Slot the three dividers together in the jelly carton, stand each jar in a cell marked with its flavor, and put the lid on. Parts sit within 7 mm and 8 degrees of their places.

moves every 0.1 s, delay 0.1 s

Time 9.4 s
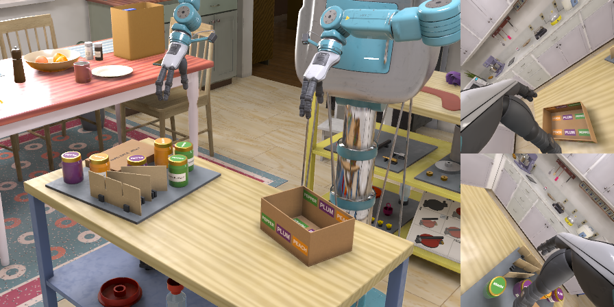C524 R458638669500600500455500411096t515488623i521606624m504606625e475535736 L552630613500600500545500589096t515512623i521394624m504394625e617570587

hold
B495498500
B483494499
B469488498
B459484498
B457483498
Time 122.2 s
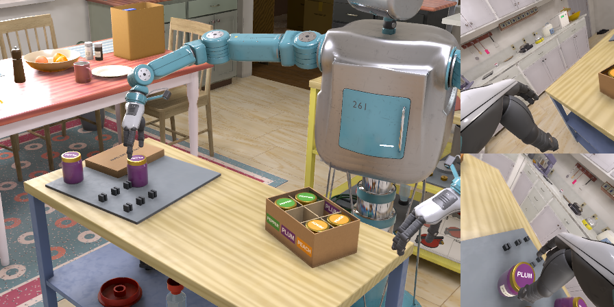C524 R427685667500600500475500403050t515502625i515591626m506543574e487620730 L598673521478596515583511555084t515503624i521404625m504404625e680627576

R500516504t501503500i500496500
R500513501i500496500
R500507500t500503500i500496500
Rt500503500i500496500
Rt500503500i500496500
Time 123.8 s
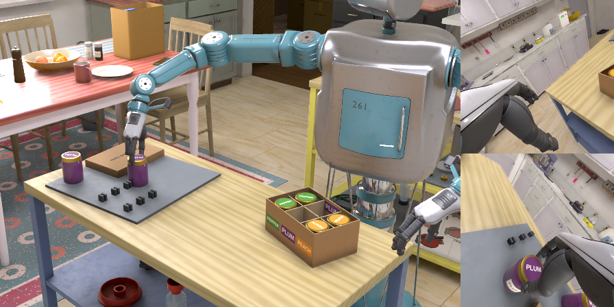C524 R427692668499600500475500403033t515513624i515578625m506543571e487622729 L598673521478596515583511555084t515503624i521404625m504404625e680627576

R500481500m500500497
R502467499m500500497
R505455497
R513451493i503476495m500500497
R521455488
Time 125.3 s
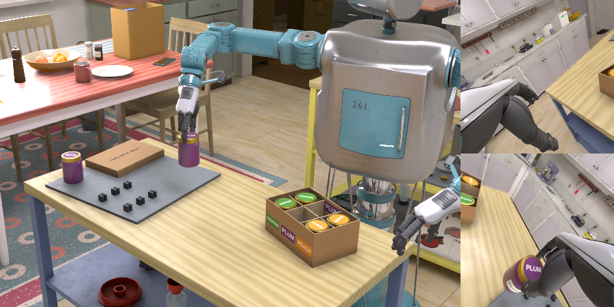C524 R474664642499600500475500403034t515512624i515578625m506544563e489616736 L598673521478596515583511555084t515503624i521404625m504404625e680627576

R548501473e489507474
R548501473e490506470
R548500473
R548501473
R548502473
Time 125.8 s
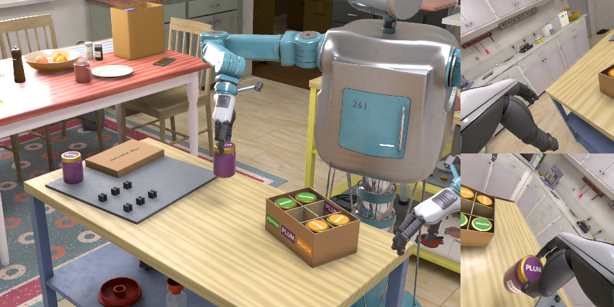C524 R500665627499600500475500403034t515512624i515578625m506544563e484620718 L598673521478596515583511555084t515503624i521404625m504404625e680626576

R548501473
R548501474e500508448
R548501473e504506445
R548501473
R548501473
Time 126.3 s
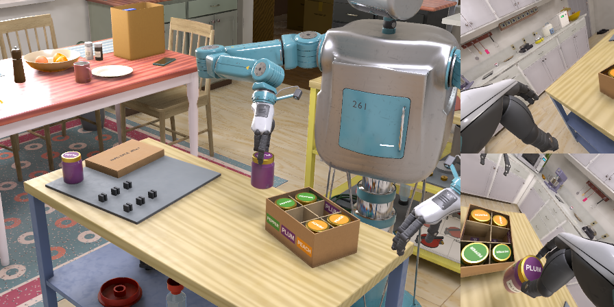C524 R527666613500600501475500403034t515512624i515578625m506544563e485625689 L598673521478596515583511555084t515503624i521404625m504404625e680627576

R548500474
R547500474
R546501474e527502450
R543501476e528500456
R533500482e523500469
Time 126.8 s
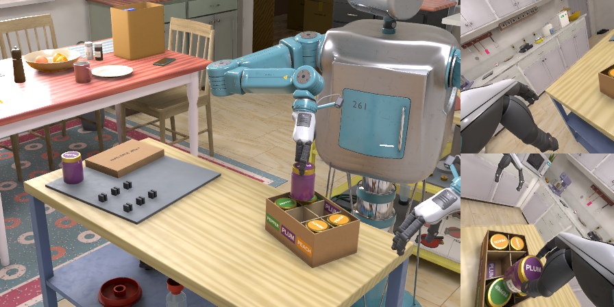C524 R552667599500600501475501403034t515512624i515578625m506544563e499628661 L598673521478596515583511555084t515503624i521404625m504404625e680627576

R521500489
R510500495
hold
R500499500
hold
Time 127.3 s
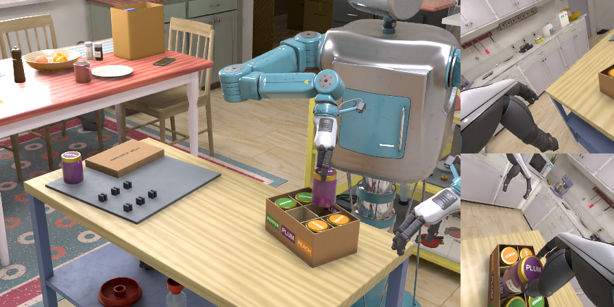C524 R560667594500600501475500403034t515512624i515578625m506544563e503628656 L598673521478596515583511555084t515503624i521404625m504404625e680626576

hold
hold
R500505500
R500512500499500499500
R500518501
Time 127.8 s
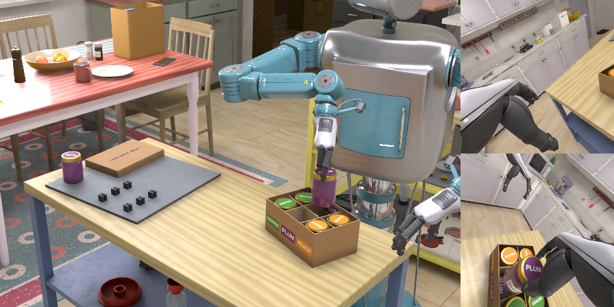C524 R560669594500600500475500403034t515512624i515578625m506544563e503630656 L598673521478596515583511555084t515503624i521404625m504404625e680626576

R500521501
R500527500
R499533500
R499536501e501516505
R499533501e502514505
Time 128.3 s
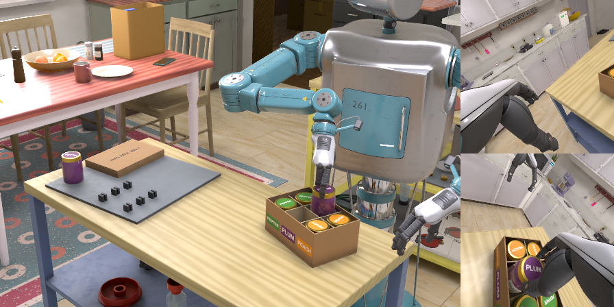C524 R560684595501600500475500403034t515512624i515578625m506544563e503638659 L598673521478596515583511555084t515503624i521404625m504404625e680627576

R500523500t503525496m500501499e502511503
R500512500e501506502
R500505500e501503501
R500501500
hold
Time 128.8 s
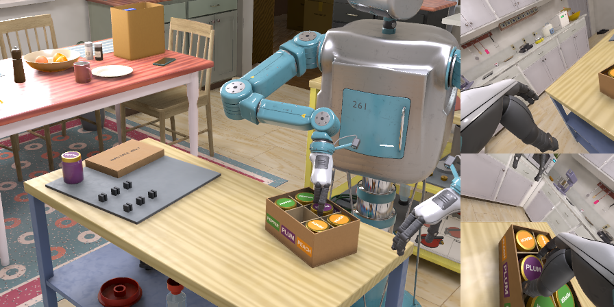C524 R559693595501600500475500403034t516512624i515578625m506545563e504642660 L598673521478596515583511555084t515503624i521404625m504404625e680626576

hold
hold
Rt500513499i501488499
Rt499500500i500499500
Rt500499500i500501500
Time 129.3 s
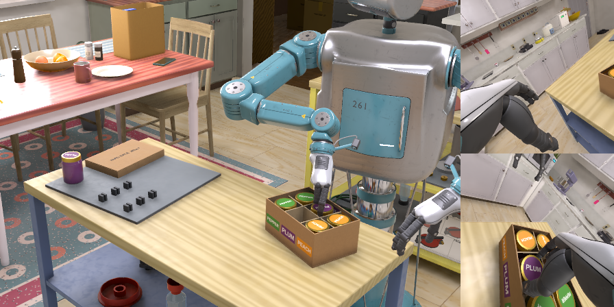C524 R560693595501600500475500403035t516512624i515579625m506545562e504642660 L598673521478596515583511555084t515503624i521404625m504404625e680626576

Rt500498500i500501500
Ri500501500
Rt501498500i500501500
hold
Rt501498500
R500497500
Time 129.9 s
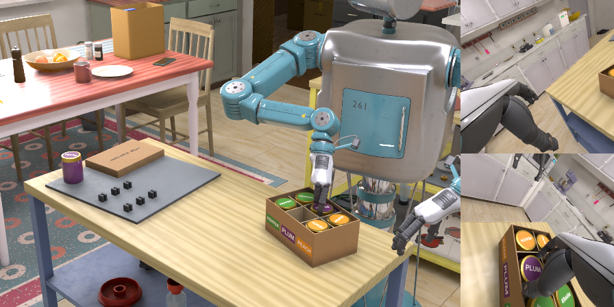C524 R560693595501600500475500403038t515510625i515581625m506545562e504642660 L598673521478596515583511555084t515503624i521404625m504404625e680626576

R500492501
R500484501t501498500
R500477500
R500477500t501500500i500501500m500499503
R500482500t499502500m500499506
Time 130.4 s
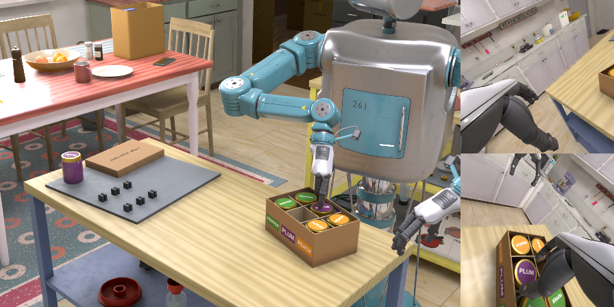C524 R560684595501600499475500403040t516508625i515581625m506545563e503638659 L598673521477596515583511555084t515503624i521404625m504404625e680626576

R500489499
R500495500t499502500m500500506
Rm500500506e499496499
Rm500499505
hold
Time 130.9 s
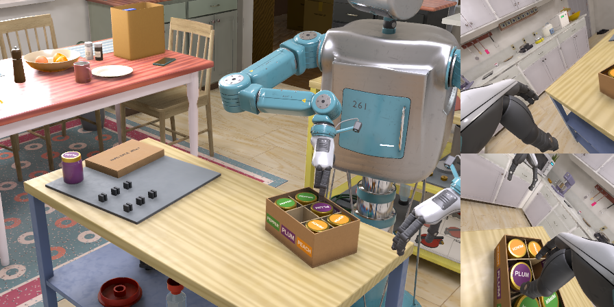C524 R560681595501600499475500403038t515510625i515582625m506544573e503636658 L598673521478596515583511555084t515503624i521404625m504404625e680627576

hold
Rm500500501 B499496500
B496486500
B493472500
B489459500
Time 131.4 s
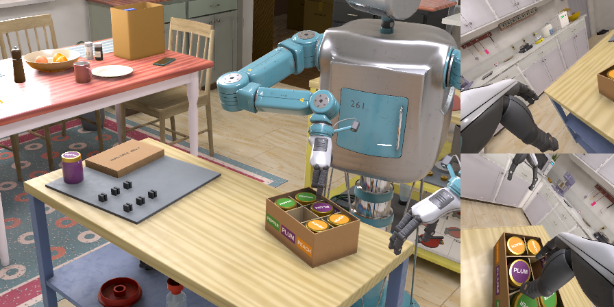C524 R555681599500600500475500403037t515511625i515582625m506543574e498636663 L594674525477596515583511555084t515503624i521404625m504404625e675627581

B487450501
B486446501
B486447501
B488452500
B490462500
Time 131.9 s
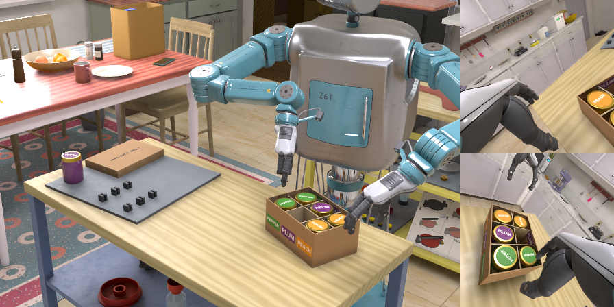C524 R533681619501600499475500403037t515511625i515582625m506543574e477636682 L572673545478596515583511555084t515503624i521404625m504404625e654627601

B493475500
R502500498 B497490500
hold
hold
hold
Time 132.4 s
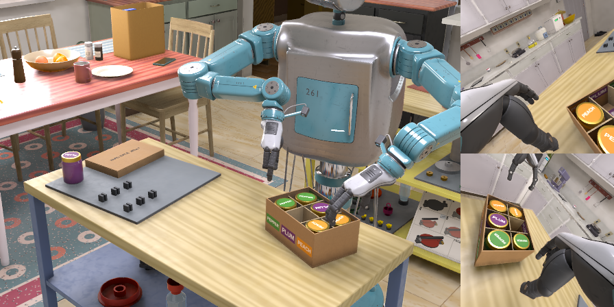C524 R529681623501600500476500403037t515511625i515582625m506543574e472636687 L567673549477596515583511555084t515503624i521404625m504404625e649626605

hold
hold
hold
R492500502500502500500t500498500i500503500
R482500506500504500500t500492500i500509500
